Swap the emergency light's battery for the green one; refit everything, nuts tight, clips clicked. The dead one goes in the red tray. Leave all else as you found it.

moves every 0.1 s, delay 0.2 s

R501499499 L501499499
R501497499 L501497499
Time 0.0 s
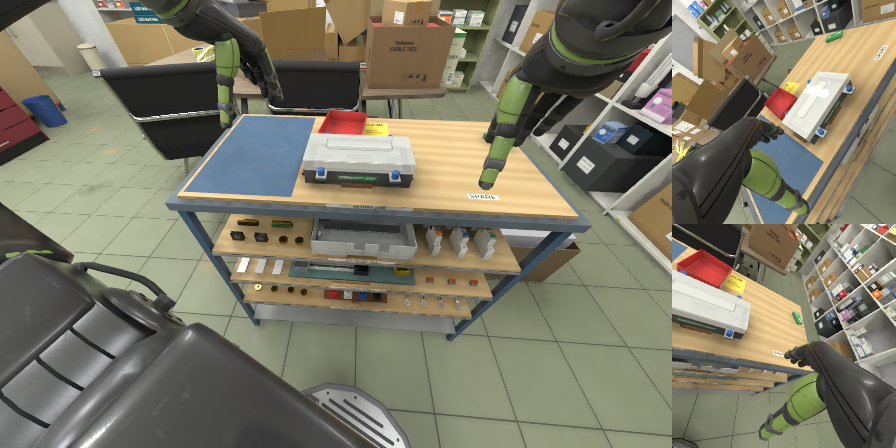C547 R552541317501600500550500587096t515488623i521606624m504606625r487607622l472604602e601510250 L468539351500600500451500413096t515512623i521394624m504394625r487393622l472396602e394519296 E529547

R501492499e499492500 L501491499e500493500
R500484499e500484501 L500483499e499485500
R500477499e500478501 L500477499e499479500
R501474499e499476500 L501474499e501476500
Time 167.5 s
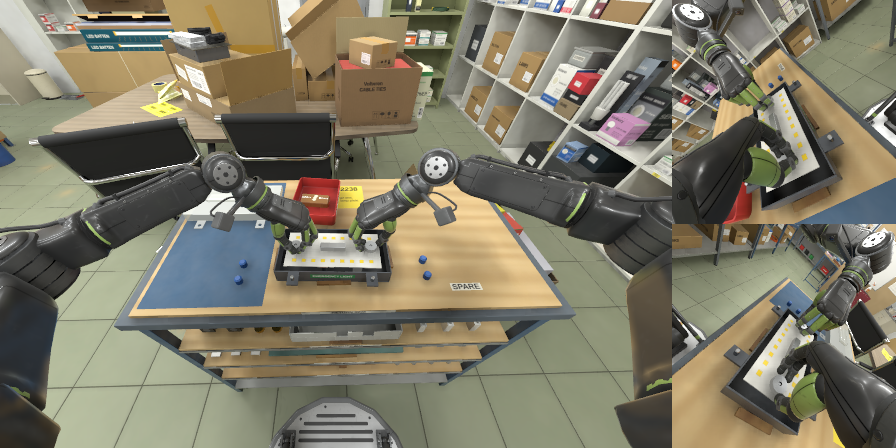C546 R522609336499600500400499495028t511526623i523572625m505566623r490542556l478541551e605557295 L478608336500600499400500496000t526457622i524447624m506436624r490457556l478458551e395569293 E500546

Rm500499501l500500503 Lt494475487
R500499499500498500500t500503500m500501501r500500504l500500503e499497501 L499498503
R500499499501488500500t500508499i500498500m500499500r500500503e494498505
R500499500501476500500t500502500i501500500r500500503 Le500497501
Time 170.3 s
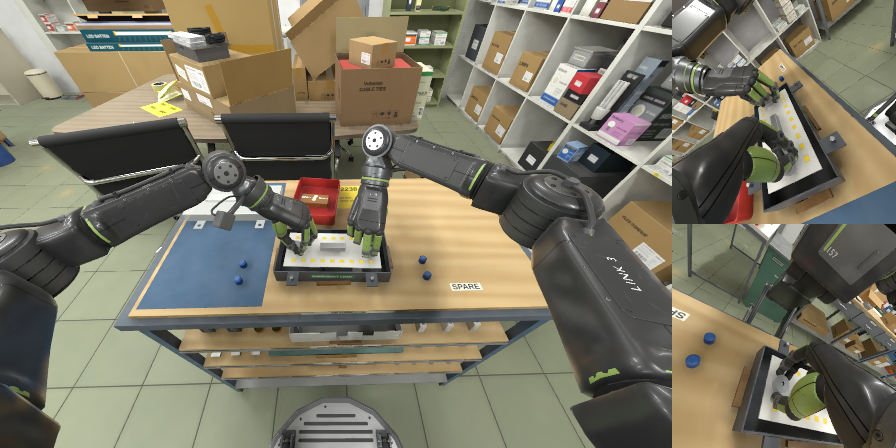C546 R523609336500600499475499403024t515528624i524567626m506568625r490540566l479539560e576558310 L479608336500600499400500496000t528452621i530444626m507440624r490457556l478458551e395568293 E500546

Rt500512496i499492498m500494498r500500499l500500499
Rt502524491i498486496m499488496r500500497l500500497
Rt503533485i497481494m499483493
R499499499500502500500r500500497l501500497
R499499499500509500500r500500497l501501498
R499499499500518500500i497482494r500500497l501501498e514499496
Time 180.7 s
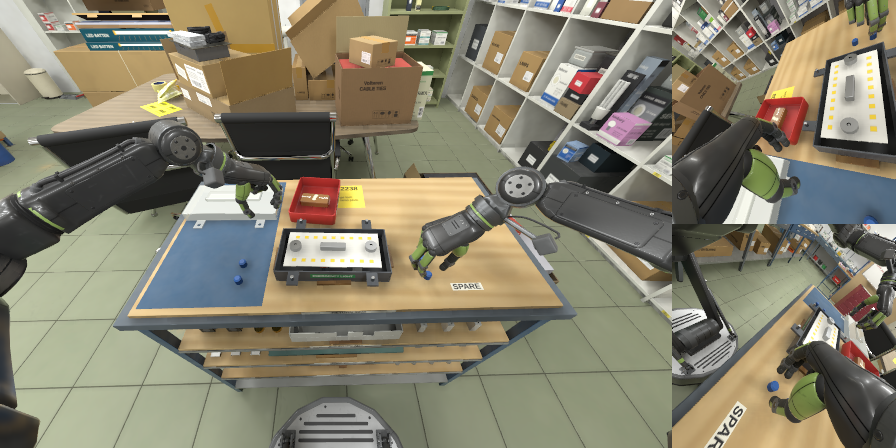C546 R556612322500600500401500485034t515522625i523571626m506572626r490540566l479539560e625558271 L455598359501600500426500433047t515484624i524423625m506422625r490459566l479461559e388560287 E500546

L462499536500467501500e507492508
L464499534500468501500
L467502531501470501500
L474508525501475501500
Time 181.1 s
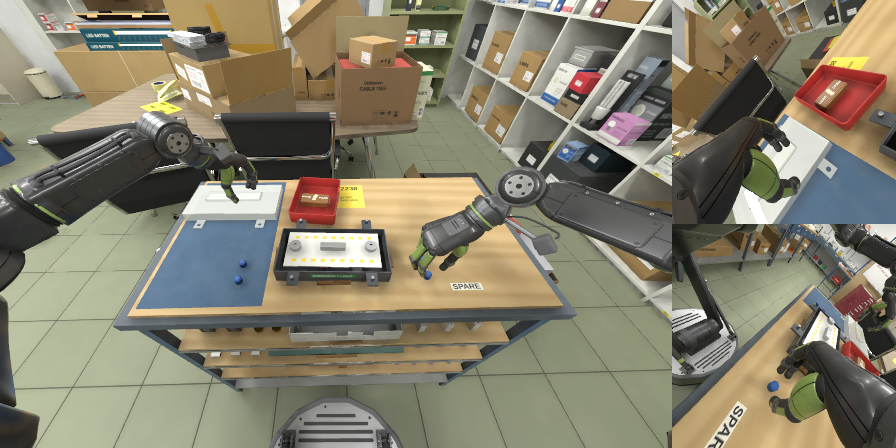C546 R556613322500600500401500485034t515522625i523571626m506572626r490540566l479539560e625558271 L439597375501600499467499406047t515484624i524423625m506422625r490460566l479461560e389557289 E500546

L485513514501485501500
L495516504
L499513500
L500506499500500500500
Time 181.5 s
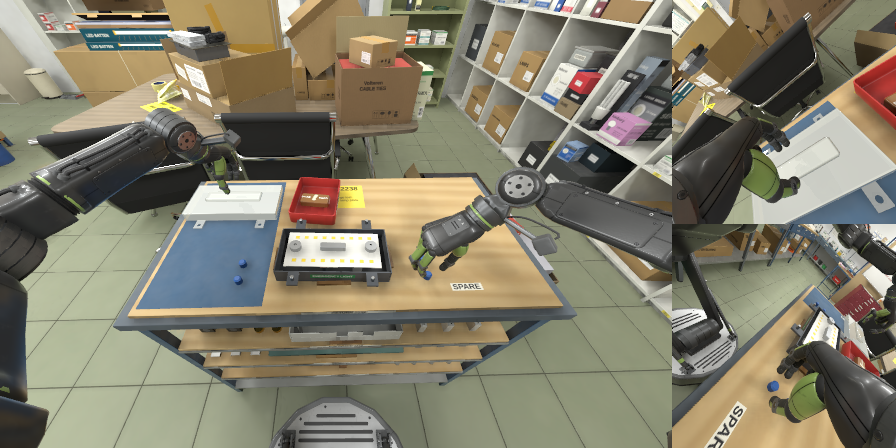C546 R556613322500600500401500485034t515522625i523571626m506572626r490540566l479539560e625558271 L428600386500600500502500400047t515484624i524423625m506422625r490460566l479461560e393557292 E500546

hold
hold
hold
L500506499500501500500
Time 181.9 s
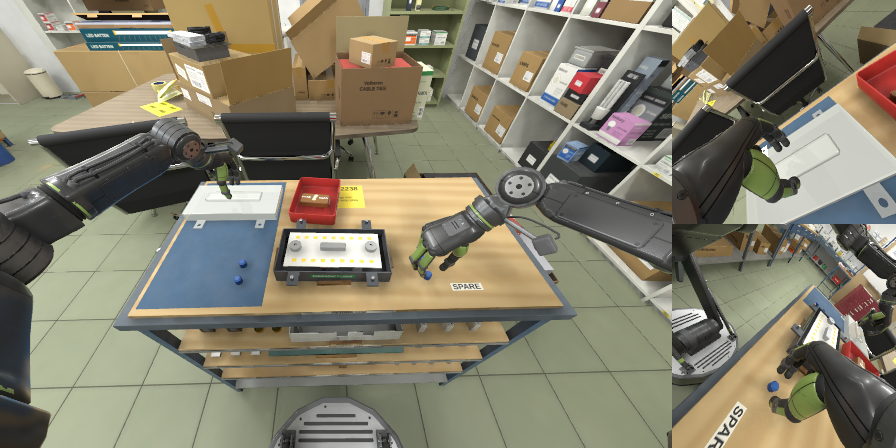C546 R556613322500600500401500485034t515522625i523571626m506572626r490540566l479539560e625558271 L427604386500600500503500400047t515484624i524423625m506422625r490460566l479461560e393559293 E500546

L500513499
L499516499500501500500
L499513499500501500500
L499508499
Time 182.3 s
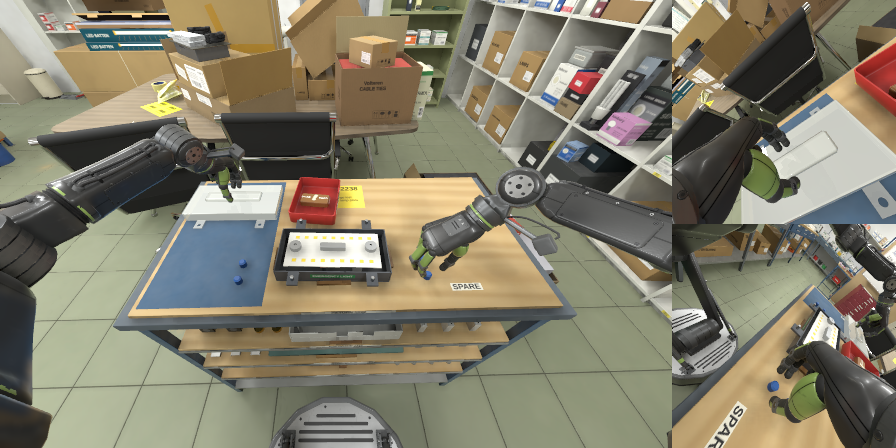C546 R556613322500600500401500485034t515522625i523571626m506572626r490540566l479539560e625558271 L427608386500600500502500400047t515484624i524423625m506422625r490460566l479461560e393561293 E500546

hold
hold
Lt500495501i500504501m501504501
Lt500495500
Li500504500m500504500
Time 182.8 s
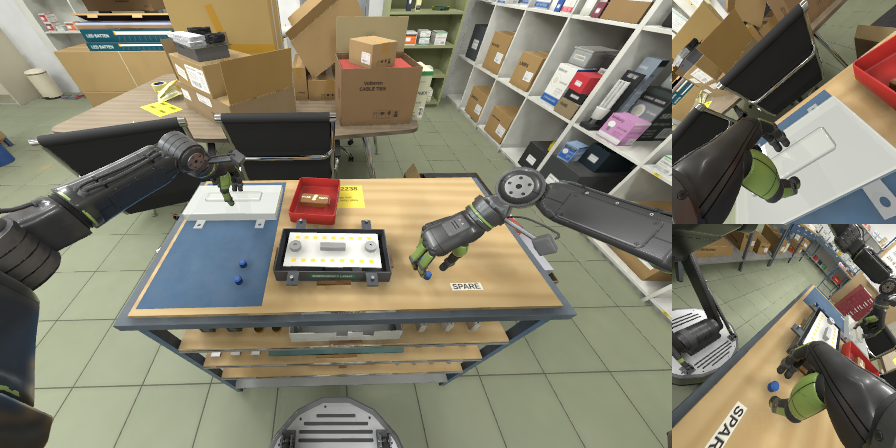C546 R556613322500600500401500485034t515522625i523571626m506572626r490540566l479539560e625558271 L427611386500600500501500400047t515484624i524423625m506423625r490460566l479461560e393562293 E500546

Lt500495500i500506500m500505500
Lt500501500i500506500m500505500
Li500502500m500505500
Lt501489498i499505498m500504498r500500499l500499499
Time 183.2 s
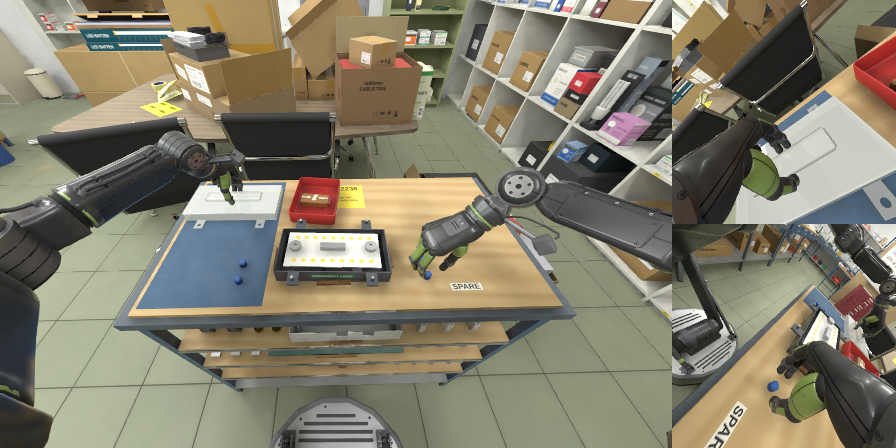C546 R556613322500600500401500485034t515522625i523571626m506572626r490540566l479539560e625558271 L427611387500600500501500400039t515481624i524427626m506427625r490460566l479461560e394562293 E500546

Lt502476494i499510497m499509496r500500497l500500498
Lt503467490i498515496m499513495l501500497
Lr500500497l501500497
Li498516496m500515495r500500497
Lr500500497l501500498
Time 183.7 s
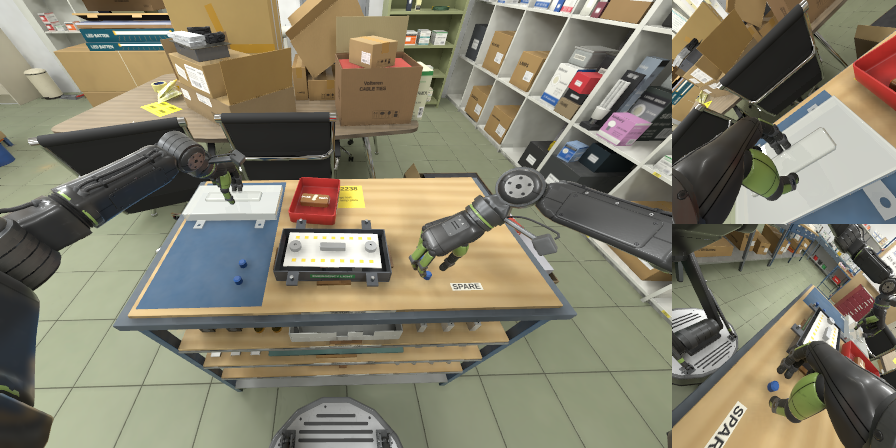C546 R556613322500600500401500485034t515522625i523571626m506572626r490540566l479539560e625558271 L427611386500600500501500400035t515478624i524429625m506429625r490460564l479461558e394562293 E500546

Lr500500497l500500498
L499500498
L500493498r500499497l500500498
L500484498
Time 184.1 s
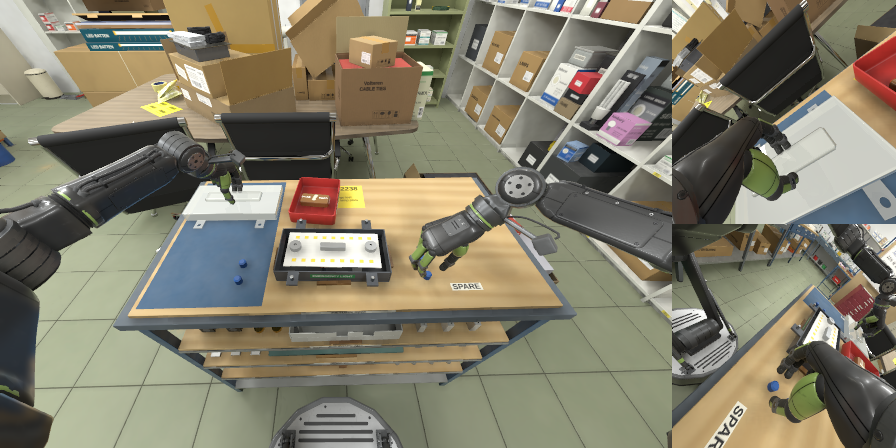C546 R556613322500600500401500485034t515522625i523571626m506572626r490540566l479539560e625558271 L427611386500600500501500400034t515478624i523429625m507429625r490460560l479461554e393562293 E500546

L500470499
L502461498r499499498l500499499e501482503
L512461493500501500500
R500499499 L524470487
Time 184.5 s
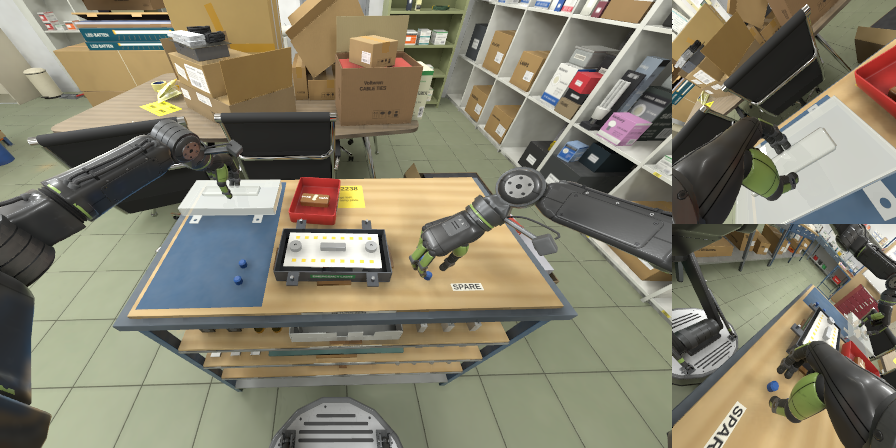C546 R556613322500600500401500485034t515522625i523571626m506572626r490540566l479539560e625558271 L427603386500600500501500400034t515478624i523429625m507429625r490459558l479461553e393560292 E500546

L537482480r500498499l500499499
L545493476
L548498474
L548499474500501500500e510497509
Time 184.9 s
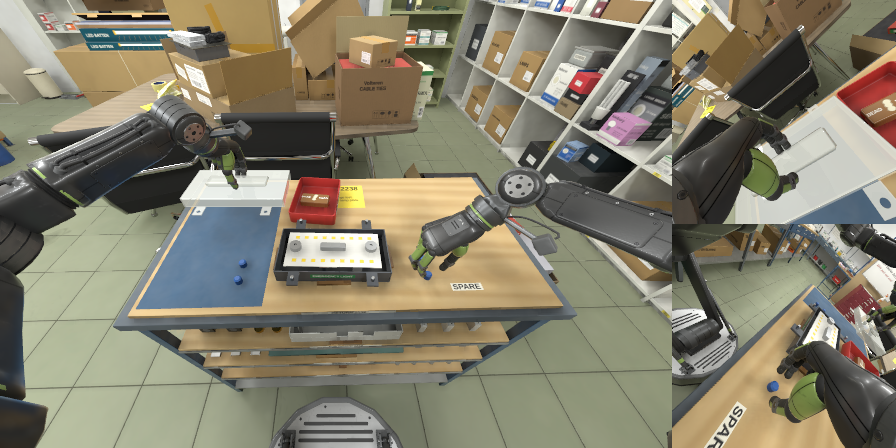C546 R556613322500600500401500485034t515522625i523571626m506572626r490540566l479539560e625558271 L439593380500600500501500400034t515478624i523429625m507429625r490458556l478459551e394555293 E500546

Re499497502 L548499474
L548499474
L547499474
L546500475499501500500
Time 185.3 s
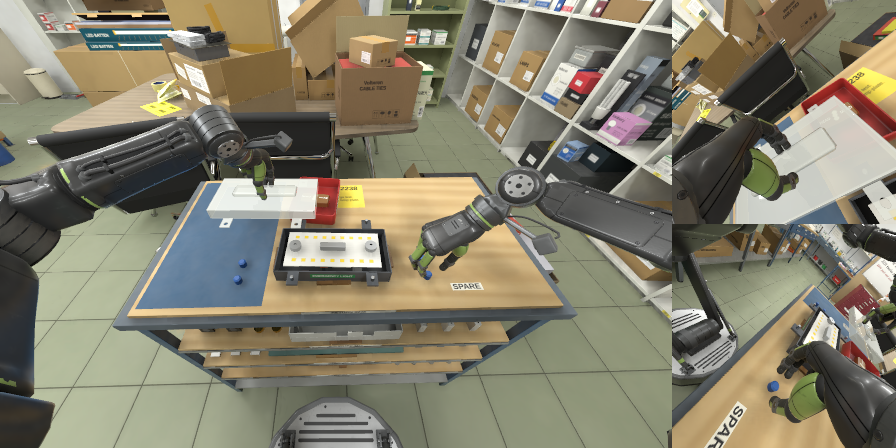C546 R555613322500600500401500485034t515522625i523571626m506572626r490540566l479539560e625558271 L460593369500600500500500400034t515478624i523429625m507429625r490457556l478459551e397554296 E500546

L547499474
L547498474
L548498474500501500500
L545499475e533497515
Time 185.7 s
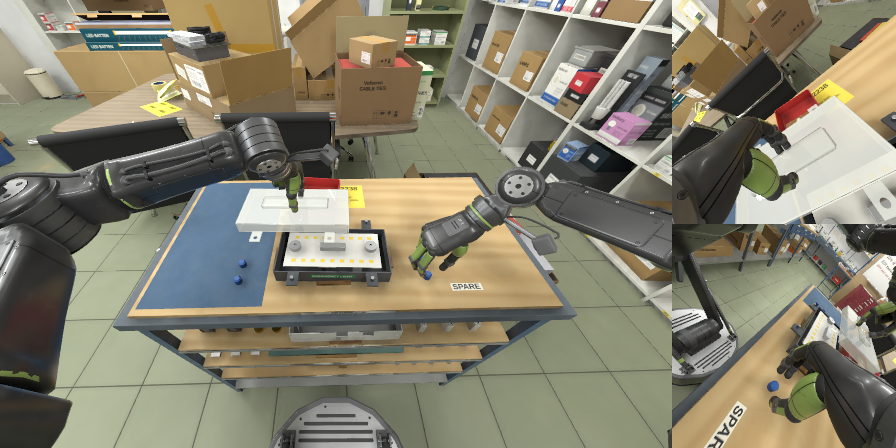C546 R555613322500600500401500485034t515522625i523571626m506572626r490540566l479539560e625557271 L480594358500600500499500400034t515478624i523429625m507429625r490457556l478459551e407554303 E500546

L536499480e528496511
L525498486e522498508
L513498492e513499504
L505498496
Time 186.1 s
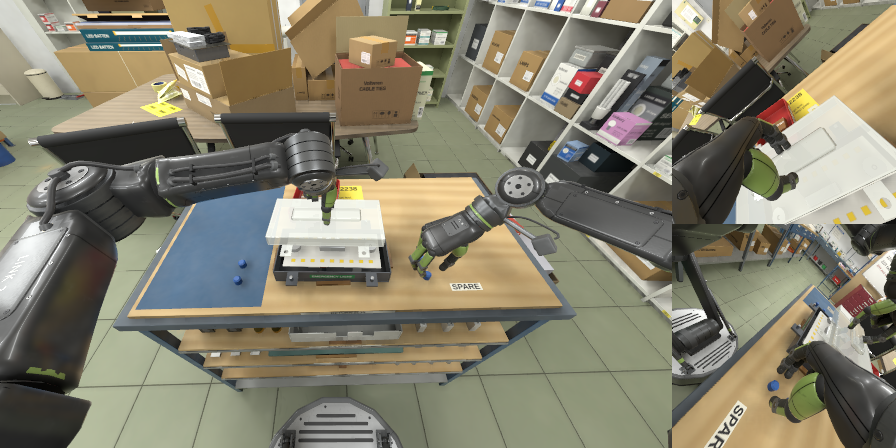C546 R555613322500600500401500485034t515522625i523571626m506572626r490540566l479539560e625557271 L498594349500600500498500400034t515478624i523429625m507429625r490457556l478459551e420553309 E500546

L500498498
hold
hold
hold
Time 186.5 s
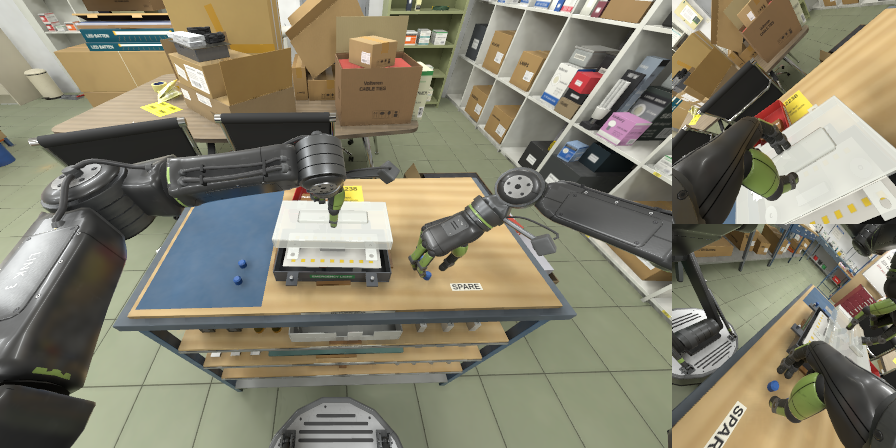C546 R555613322500600500401500485034t515522625i523571626m506572626r490540566l479539560e625557271 L500594347500600500498500400034t515478624i523429625m507429625r490457556l478459551e424553310 E500546

hold
hold
L497499499
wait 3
L499499490501500500500
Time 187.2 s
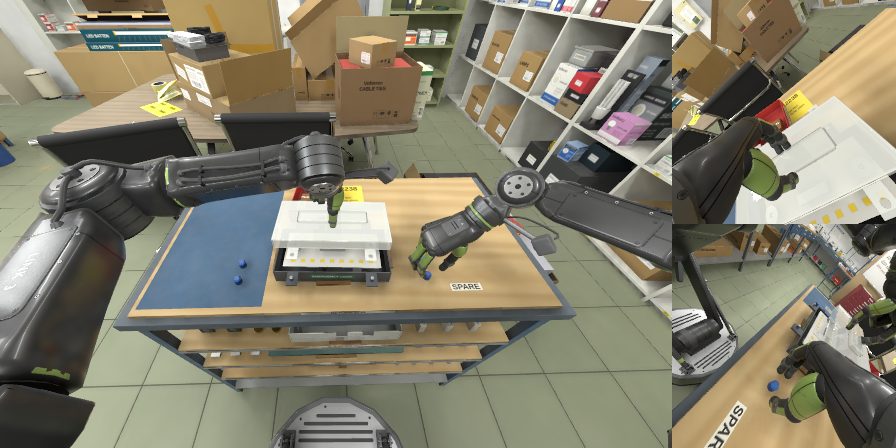C546 R555613322500600500401500485034t515522625i523571626m506572626r490540566l479539560e625557271 L500594347500600500498500400034t515478624i523429625m507429625r490457556l478459551e423553310 E500546

L499500481
L498501475502499500500
L498501476
L498504483501499500500
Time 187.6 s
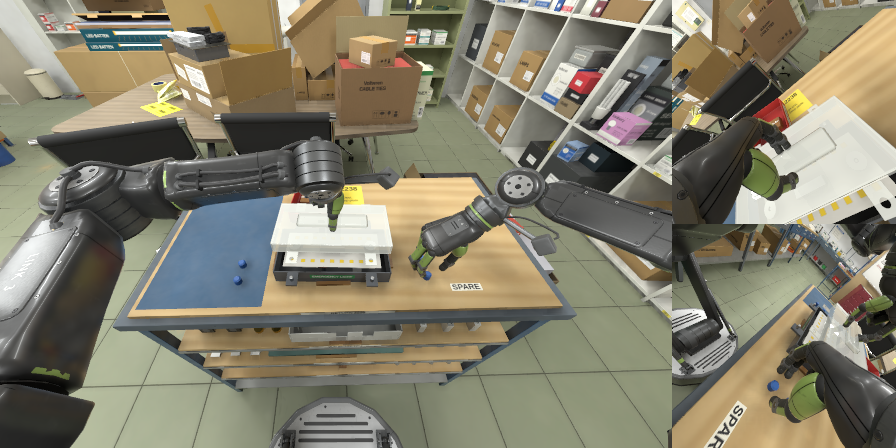C546 R555613322500600500401500485034t515522625i523571626m506572626r490540566l479539560e625557271 L500595344500600501498501400034t515478624i523429625m507429625r490457556l478459551e423554309 E500546

L499506491
L500505496
L500501499
L498499500
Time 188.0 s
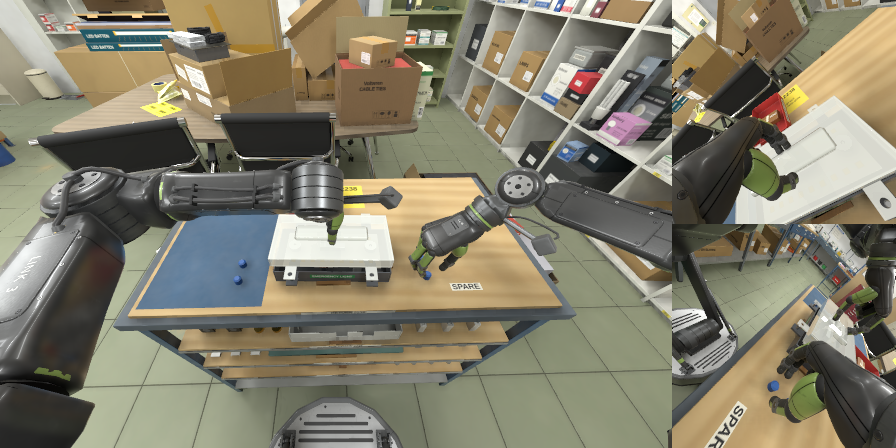C546 R555613322500600500401500485034t515522625i523571626m506572626r490540566l479539560e625557271 L500597337500600503500503400034t515478624i523429625m507429625r490457556l478459551e422555309 E500546

L497499499
L497499497
L499499497
L500499497
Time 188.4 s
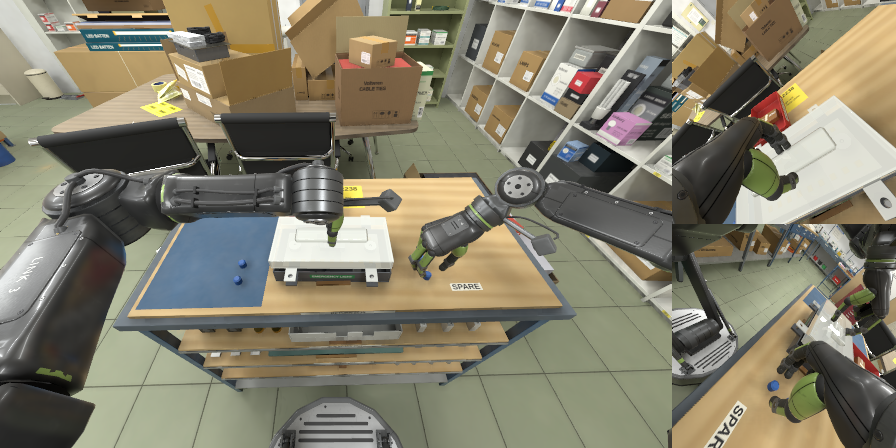C546 R555613322500600500401500485034t515522625i523571626m506572626r490540566l479539560e625557271 L499598337500600502499502400034t515478624i523429625m507429625r490457556l478459551e422556309 E500546

L501499498
L501499500
L500500501
L499503500
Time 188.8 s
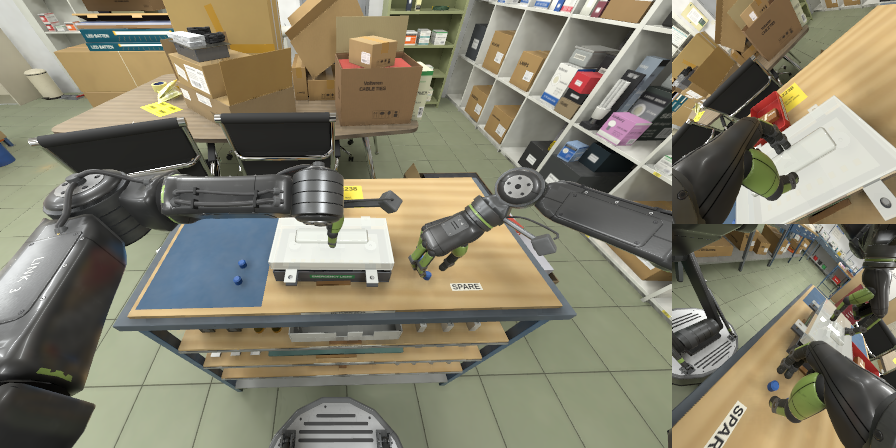C546 R555613322500600500401500485034t515522625i523571626m506572626r490540566l479539560e625557271 L500598336500600502499502400034t515478624i523429625m507429625r490457556l478459551e422556309 E500546

L498506499
L498504498
R499499499 L498501498
hold
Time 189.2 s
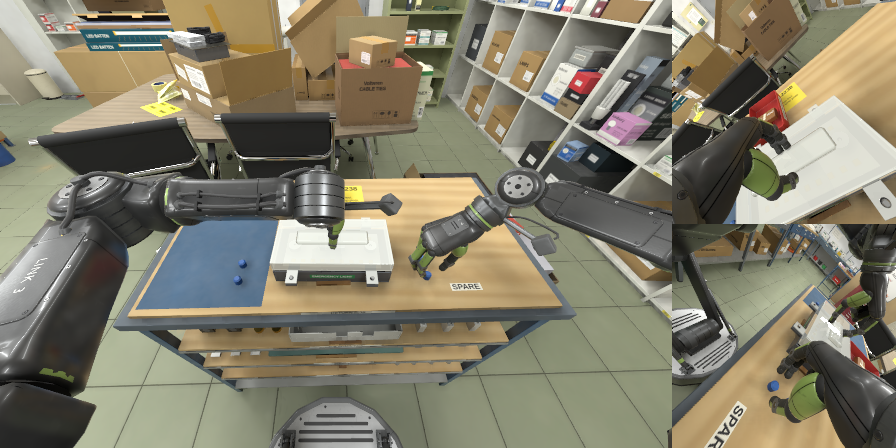C546 R555613322500600500401500485034t515522625i523571626m506572626r490540566l479539560e625557271 L500600337500600503499503400034t515478624i523429625m507429625r490457556l478459551e422557309 E500546

hold
L499500499t502477494i499512497m499512496l500499500
Lt501492499i500504499m499504499l500499500
Lt500501500i500499500m500499500l500501500
Lt500503500i500497500m500497500l500501500
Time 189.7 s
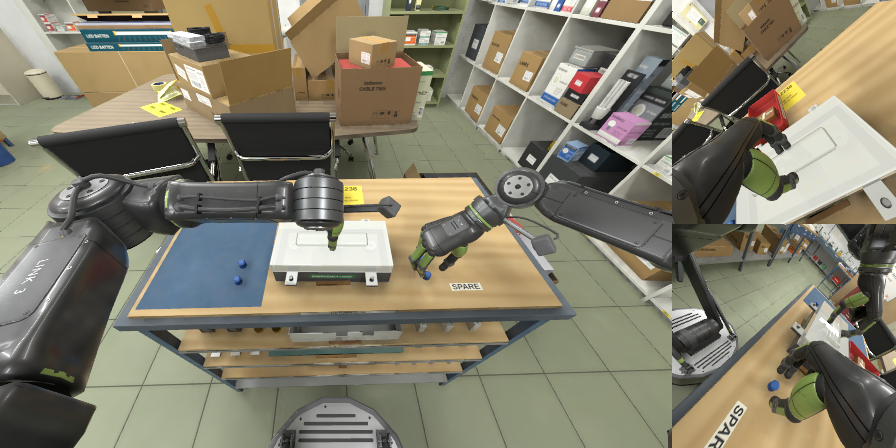C546 R555613322500600500401500485034t515522625i523571626m506572626r490540566l479539560e625557271 L500601336500600502499502400034t515478624i524429625m507429625r490457556l478459551e422558309 E500546

Lt500504500i499496500m501496500
hold
hold
L499499499
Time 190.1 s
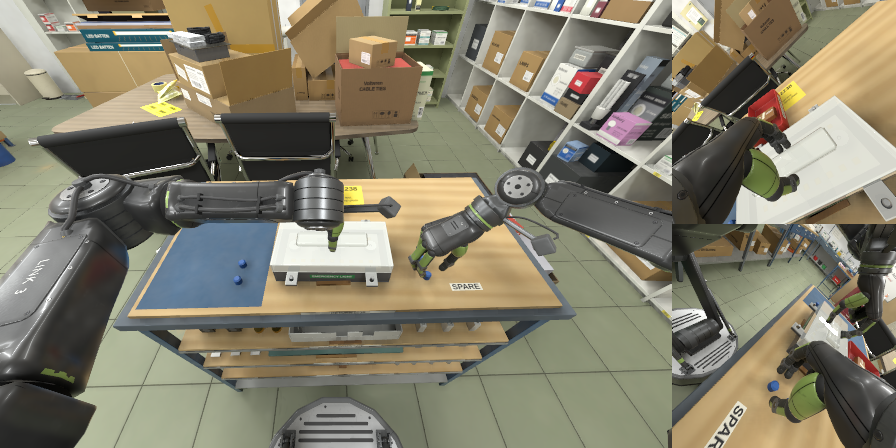C546 R555613322500600500401500485034t515522625i523571626m506572626r490540566l479539560e625557271 L500601337500600502499502400041t515481624i524426625m507426625r490457556l478459551e422558309 E500546

L498497499
L497488499e499489500
L493479499500503500500t500495500i501504500m499505500r500503510l501502509e493486498
L479482497500515500500t501491499i500503500m499504499l501502508e469491488
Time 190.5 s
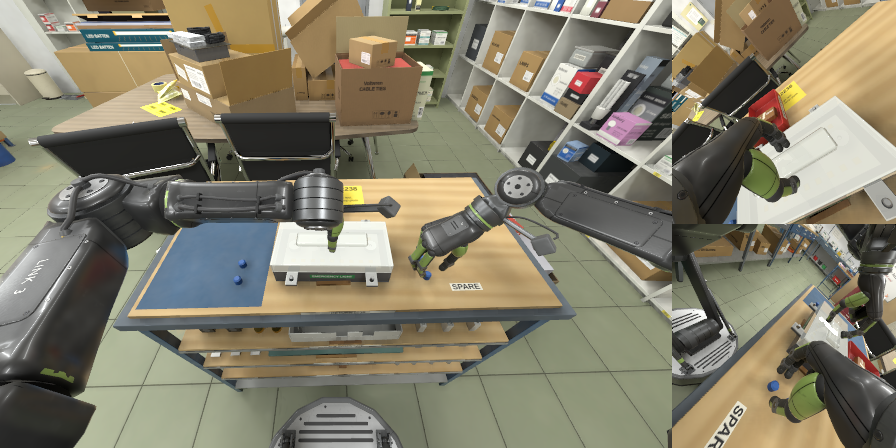C546 R555613322500600500401500485034t515522625i523571626m506572626r490540566l479539560e625557271 L499600336500600502499502400044t515483624i523424625m508424625r490457556l478459551e422557309 E500546

L464492495500528500500t500495500i501504500m499504500l501501507
L452499495500535500500t500491499i500505500m499505499r500500502l501499501
L449501495499538500500t500502500i501500500m500500501r500500501l501500501
L450502494499537500500t500502500i500499500m500499500e444500451
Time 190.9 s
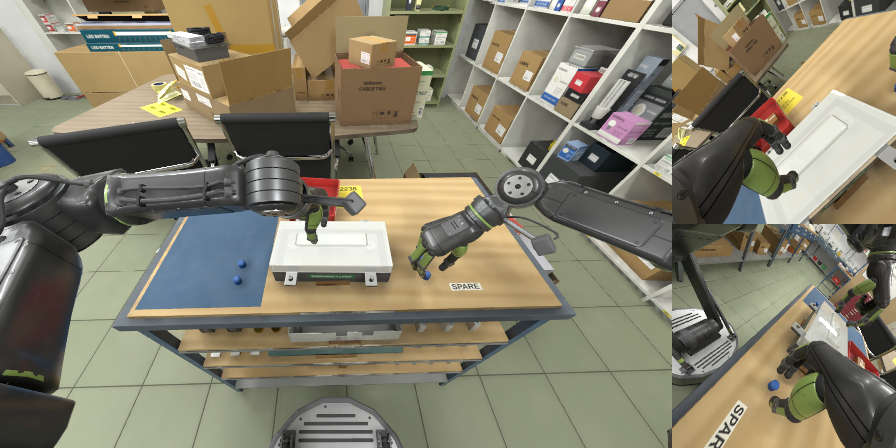C546 R555613322500600500401500485034t515522625i523571626m506572626r490540566l479539560e624557271 L489594336500600502472502404033t515476624i524428625m506428625r490460565l478461559e408554304 E500546

L454502495500535500500t500504501i500499500e457497455
L456502496500534500500
L457501496500533500500
L457503496500534500500
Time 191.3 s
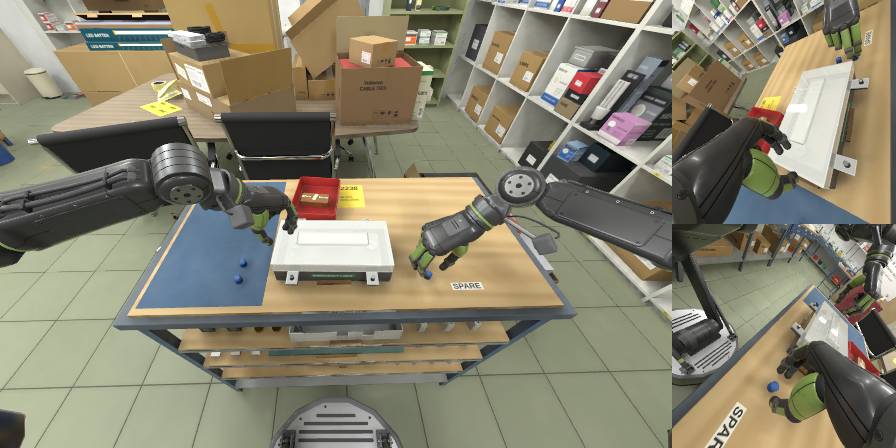C546 R556612322500600500401500485034t515522625i523571626m506572626r490540566l479539560e625557272 L468595334500600501427501432034t515478624i524429625m506428625r490460566l479461560e385554284 E500546

L457507496499536500500
L462512496500533500500
L476522497500520500500
L488529497
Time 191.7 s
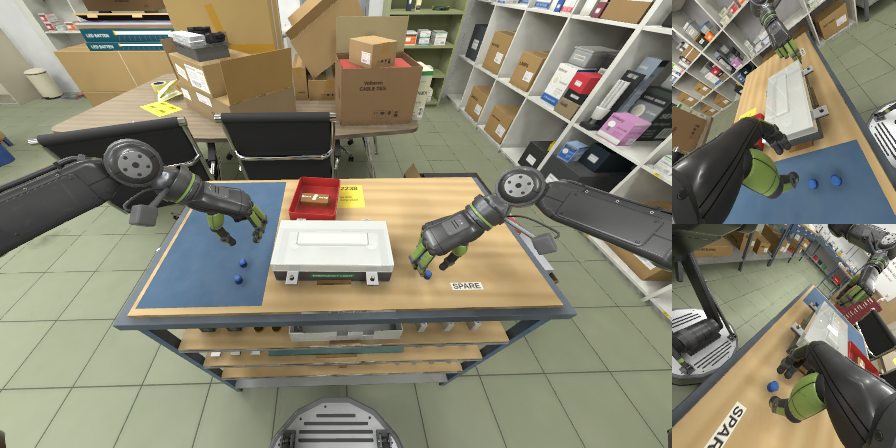C546 R556612322500600500401500485034t515522625i523571626m506572626r490540566l479539560e625557272 L450598333500600500403500476034t515478625i524429625m506428625r490460566l479461560e377557273 E500546

L497528498
L500521499e501502501
L501512499e501501501
Le500500500
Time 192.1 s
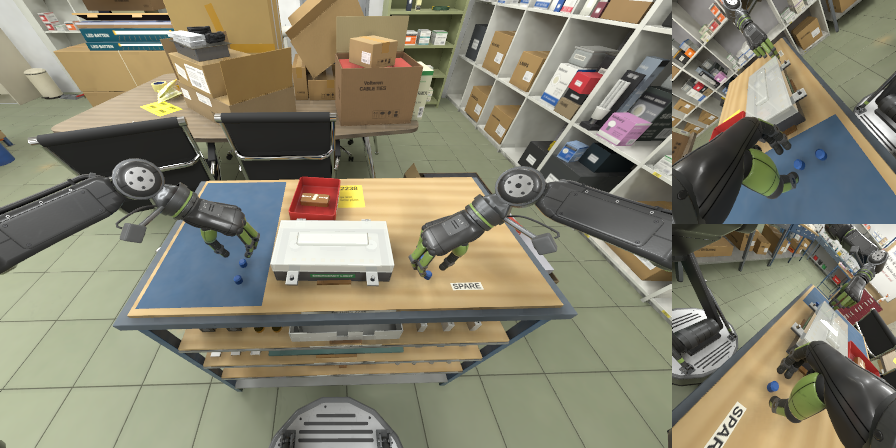C546 R555612322500600500401500485034t515522625i523571626m506572626r490540566l479539560e625557272 L445609332500600500401500487034t515478625i524429625m506428625r490460566l479461560e377561272 E500546

L500500499
L500499499
hold
hold
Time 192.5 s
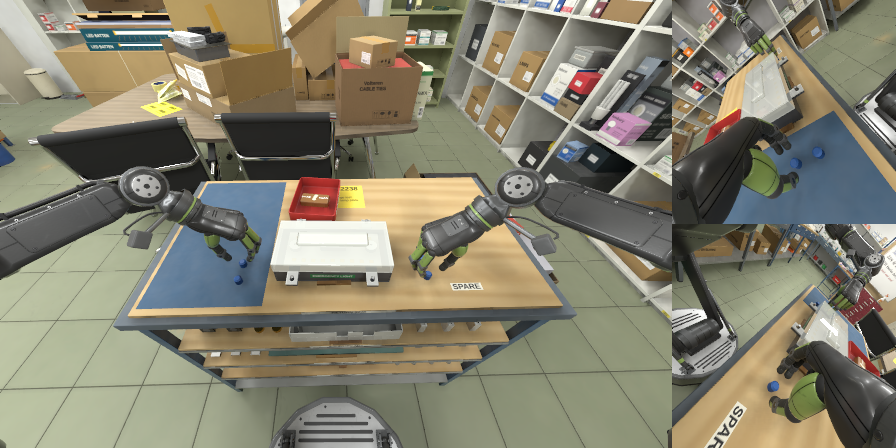C546 R556613322500600500401500485034t515522625i523571626m506572626r490540566l479539560e625557272 L445612332500600500401500487034t515478625i524429625m506428625r490460566l479461560e377561272 E500546

hold
hold
L501499499
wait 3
R499505499500501500500 L501505499
R499510498 L501510498
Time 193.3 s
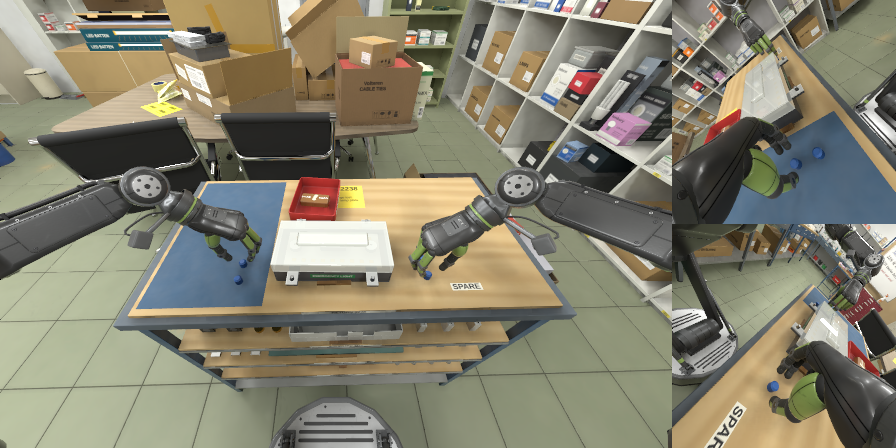C546 R555613322500600500401500485034t515522625i523571626m506572626r490540566l479539560e625557272 L445612332500600500401500487034t515478625i524429625m506428625r490460566l479461560e377561272 E500546

R499513498500502500500 L501512497
R499512498 L500511497
L500507498
R500501499
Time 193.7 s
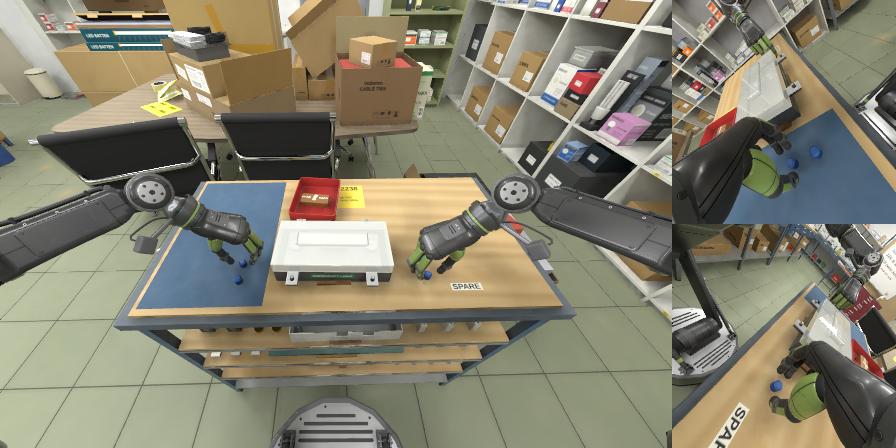C546 R555617322500600500401500487034t515522625i523571626m506572626r490540566l479539560e625559271 L446616332500600500401500487034t515478625i524429625m506428625r490460566l479461560e377562272 E500546

hold
Rt500506500i500493500m500494500 Lt500494500i500505500m500504500
hold
Rt500506500i500493500m500494500 Lt500494500i500505500m500504500
